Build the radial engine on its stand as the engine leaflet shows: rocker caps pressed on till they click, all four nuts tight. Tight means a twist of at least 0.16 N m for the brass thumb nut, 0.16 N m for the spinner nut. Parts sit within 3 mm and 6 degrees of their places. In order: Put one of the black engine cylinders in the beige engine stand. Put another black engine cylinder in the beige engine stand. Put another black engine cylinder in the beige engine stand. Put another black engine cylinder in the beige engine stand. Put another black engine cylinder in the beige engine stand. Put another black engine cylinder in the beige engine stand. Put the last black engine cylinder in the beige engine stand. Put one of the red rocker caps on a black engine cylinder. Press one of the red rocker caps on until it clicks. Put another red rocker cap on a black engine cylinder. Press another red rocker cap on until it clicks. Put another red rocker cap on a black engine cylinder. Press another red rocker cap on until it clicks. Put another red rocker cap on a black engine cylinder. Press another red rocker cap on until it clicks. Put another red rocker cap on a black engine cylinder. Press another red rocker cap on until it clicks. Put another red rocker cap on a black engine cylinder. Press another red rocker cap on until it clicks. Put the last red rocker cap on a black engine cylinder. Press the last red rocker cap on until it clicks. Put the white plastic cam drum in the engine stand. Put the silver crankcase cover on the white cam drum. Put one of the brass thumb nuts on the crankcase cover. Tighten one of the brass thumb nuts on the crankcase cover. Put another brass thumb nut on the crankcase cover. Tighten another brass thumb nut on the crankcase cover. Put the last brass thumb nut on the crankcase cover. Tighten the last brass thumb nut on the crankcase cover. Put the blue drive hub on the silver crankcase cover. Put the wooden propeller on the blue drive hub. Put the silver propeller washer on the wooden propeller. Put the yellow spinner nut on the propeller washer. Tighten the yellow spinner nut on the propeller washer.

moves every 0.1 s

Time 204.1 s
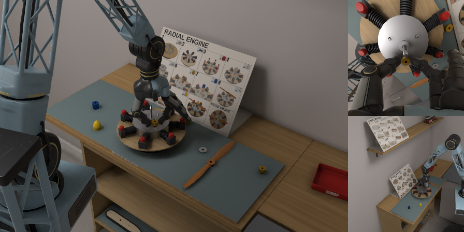C536 R485712529506600503594493534022t500476675i530607670m500521678r470608669e433551477

R500500500497451499500
R500500500497451499500t500501500i500518486m500499500r500517487
R500499500497452499500i500517487m500497499r500516488
R500499500497454499500t500500501i500514489m500500501r500513490
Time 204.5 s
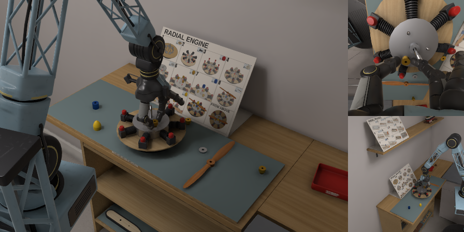C536 R485712529506600503548495587021t500476675i530621660m500520677r470622659e438551473

R500500500498470499500t500502501m500499501
R500500499500491500500t500506498i500499501m500491497r500498501
R500500499501518501500t500513495i500493506m500480492r500495505
R501500500502539501500t500501500i500501499m500501500r500501499
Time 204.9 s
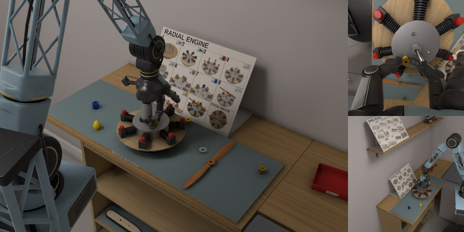C536 R485712529506600503548495587016t500479675i530620661m500518677r470621660e439551472

R500500500503548501500
R500499500504549501500t500499501
R500500500503549501500
R500500500503549501500
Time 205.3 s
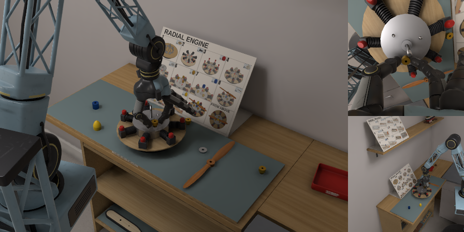C536 R486712529506600503594493533021t500477676i530625657m500521678r470624657e435551476

R500500501503549501500t500501500
R500500500503549501500m500499500
R500500500503547501500
R500500500502532501500t500502500
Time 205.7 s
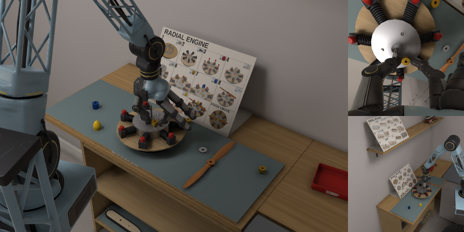C536 R485712529506600503593495465021t500477676i530625657m500521678r470624657e429551480

R500500500501513500500
hold
Rt500502499
hold
Rt500498499m500503499
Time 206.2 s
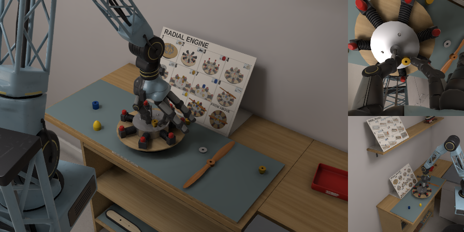C536 R485712529506600503592495460020t500477676i530625657m500521678r470624657e428552480

R500500500500497500500t500497499
R500500500499482500500t500497499
R500500500497464499500m500502500
R501499500497453499500t500499500
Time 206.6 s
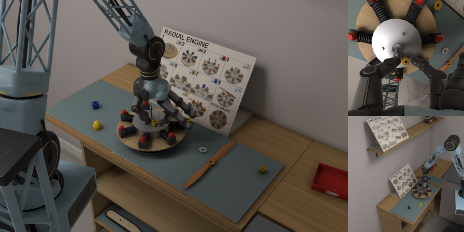C536 R485712529506600503599494486026t500474675i530625657m500524677r470624657e430551479

R500499500497451499500
R500500499497451499500
R500501499497452499500
R500500500497452499500m500499501
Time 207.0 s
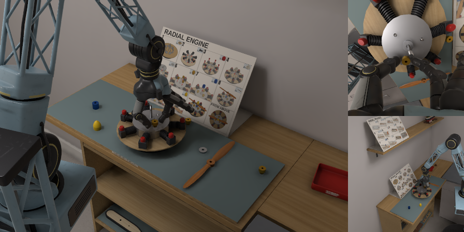C536 R485712529506600503583493555027t500474675i530625657m500524678r470624657e436551475

R500500500497452499500t500504501m500496501
R500500500497452499500
R500500500498466499500t500504499i500499501m500494498r500499501
Rt500501500i500500501m500499500r500500499
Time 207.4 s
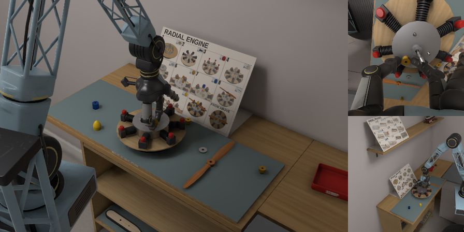C536 R485712529506600503533495594021t500477676i530625657m500521678r470624657e440550472

R500499500501513500500t500501500m500499500
R500499500502535501500r500501499
R500500500503547501500t500503499m500495498r500500501
R500500500503550501500t500506498i500496503m500491497r500497503
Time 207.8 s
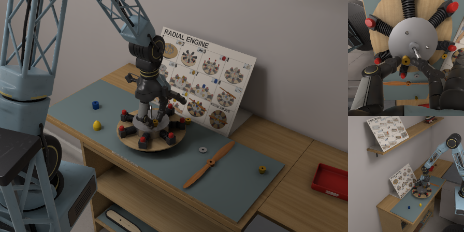C536 R486712529506600503567494574020t500477676i530623658m500520678r470625656e437551474

R500500500503549501500t500504499i500494505m500494498r500493506
R500500500503548501500t500503499i500494505m500496499r500493506
R500500500504548501500t500502499i500499501m500497499r500492506
R500500500504549501500i500502498m500498500
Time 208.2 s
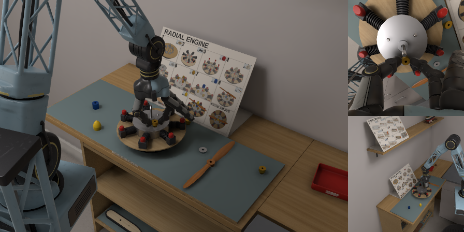C536 R486712529506600503599493510018t500478676i530615666m500519678r470617663e432551477

R500500500503549501500t500501500i500504497m500499500r500497502
R500500501502536501500t500501500i500501499r500501499
Rt500501500i500500501m500500499r500503498
R500500500499490500500t500499500i500499501r500503498
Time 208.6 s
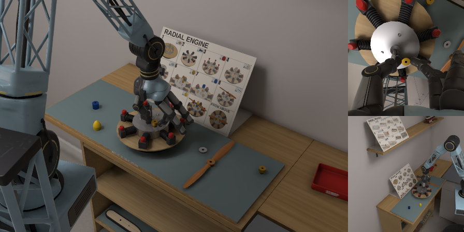C536 R485712529506600503592495461020t500477676i530615665m500520678r470615665e429552480

R500500499498467499500i500499501m500501500
R500500499497454499500t500499500i500498502m500501500
R500499499497450499500t500498500i500499501m500502500
R500500500497450499500t500497500m500502500
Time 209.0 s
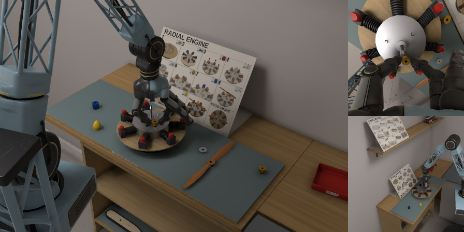C536 R485712529506600503598493518022t500476676i530614666m500521678r470617663e433551477

R500500500497451499500
R500500500497452499500t500502500i500511491m500500501r500508494
R500500500497452499500t500502499m500498499
R500500500497452499500t500508498i500507494m500490497r500503498
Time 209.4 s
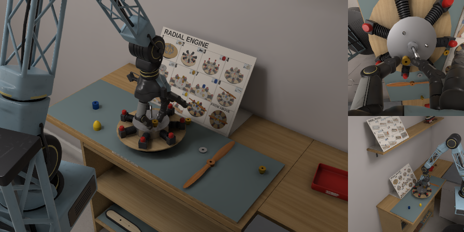C536 R485712529506600503561494579023t500475676i530621660m500522678r470622659e438551474

R500499500498463499500t500502500i500503497m500498500r500502498
R500499500499482499500t500505499i500499500m500492498r500498501
R500500500500507500500t500510496i500495504m500485494r500495504
R500500500502531501500t500511496i500492506m500483493r500492506
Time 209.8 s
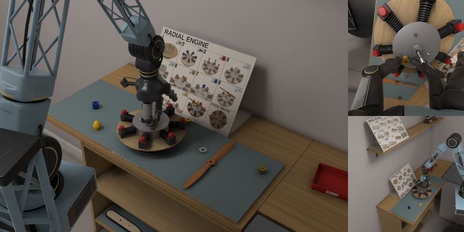C536 R485712529507600503536495593017t500478675i530622659m500519677r470621660e439550472

R500500500503546501500t500508497i500492506m500487495r500492506
R500499500503550501500t500507498i500492506m500489497r500492506
R500499500503549501500t500506498i500492505m500490497r500492505
R500500500504548501500i500492505m500491497r500492505
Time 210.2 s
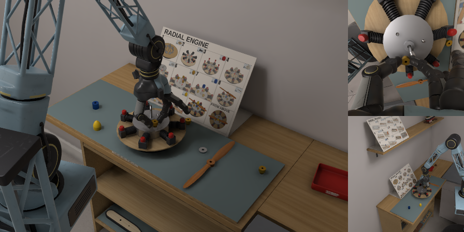C536 R485712529506600503588493548017t500478675i530612667m500519677r470611667e435551476

R500500500504548501500t500504499i500492505m500493498r500492505
R500500500503549501500i500492504m500494498r500492505
R500500500503549501500t500503499i500494504m500495498r500493504
R500500500502539501500t500503499i500497502m500496498r500498501
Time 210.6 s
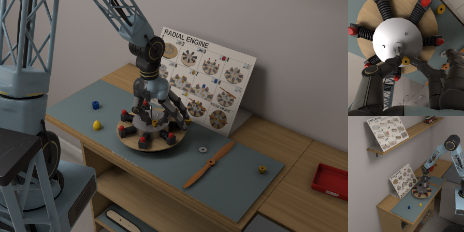C536 R485712529506600503597494477018t500478676i530602672m500519678r470602673e430551479

R500499500501520501500t500502500i500503499m500497499r500503498
Ri500505497m500496499r500506497
Rt500503499m500494498
R500500500i500502499r500502499
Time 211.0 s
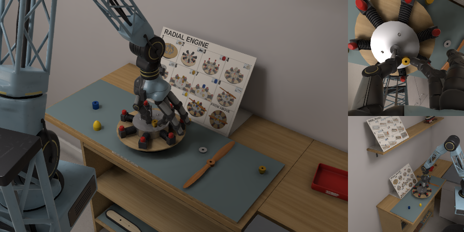C536 R485712529506600503592496461018t500478676i530606670m500519678r470607670e429552480

Rt500502499i500499500m500497499r500499500
Rt500500501i500498501m500499500r500498501
R500500500500490499500t500499500m500501500
R500500500498471499500t500499500m500501500
R500500500497456499500t500498500m500502500
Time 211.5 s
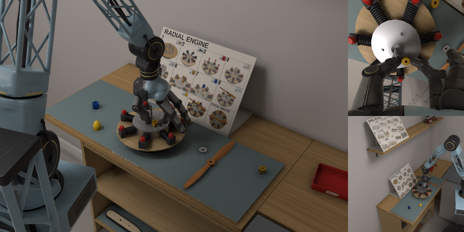C536 R485712529506600503598494479020t500477676i530605671m500521678r470605671e430551479

R500500500497451499500t500498500
R500500499497451499500t500497500m500502500
R500500499497452499500
R500500500497452499500t500501500i500515490m500500501r500515490
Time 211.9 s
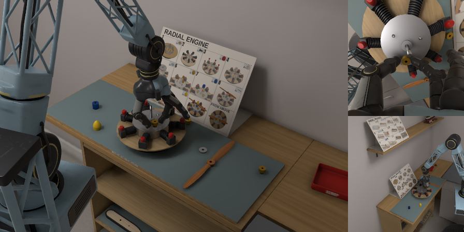C536 R485712529506600503587493549025t500474676i530605671m500523678r470605671e435551475

R500500500497451499500i500520486m500499500r500520486
R500500500497451499500t500507498i500514490m500491497r500514490
R500500500497459499500t500503500i500508493m500497500r500508493
R500499500499479499500t500505498i500501499m500493498r500501499
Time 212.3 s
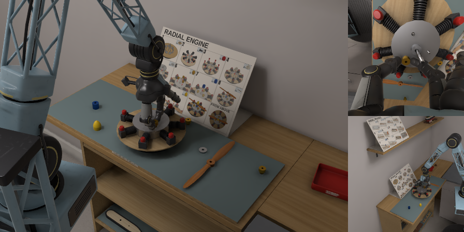C536 R486712529506600503536495593019t500478676i530622659m500520678r470622659e440550472

R500499500500502500500t500507497i500494505m500489496r500495504
R500500500502527501500r500493506
R500500500503543502500t500505499i500492506m500491497r500492506
R500499500503549501500i500492506r500492506
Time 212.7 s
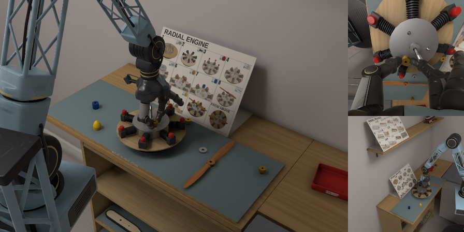C536 R485712529506600503562494579017t500479675i530616664m500519677r470617663e438551473

R500499500503550501500t500505499i500492505m500491497r500492506
R500500500503549501500t500504499i500492505m500492498r500492505
R500500500503548501500t500503499i500492505m500494498r500492505
R500500500503548501500i500493504m500495498
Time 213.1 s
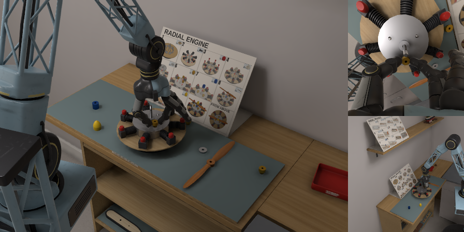C536 R485712529506600503598493517017t500478676i530607670m500519678r470607670e433551477

R500500500503549501500t500502500i500497502m500497499r500497502
R500499500503543501500t500501500i500501500m500498500r500500499
R500499500502524500500t500501500i500502499m500499500r500501499
R500500500500501500500t500500499m500500499r500502499
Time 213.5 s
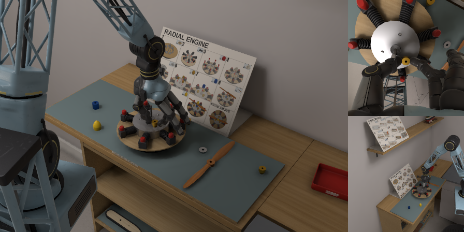C536 R485712529506600503592495461019t500478676i530605671m500520678r470605671e429552480

R500500500498475499500t500499500
R500500500497457499500i500501499m500501500
R500500499497451499500t500498500m500501500
R500500500497451499500t500497500m500503500
